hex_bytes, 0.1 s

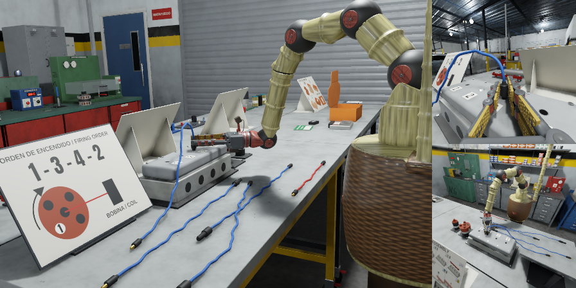R -90 321 1477, -99 -2 -11, -11 -1 99, 18. Base. Camera 480, -1 22 98, 100 4 0

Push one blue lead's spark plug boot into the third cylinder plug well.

7D9802802800800800FFF800800800
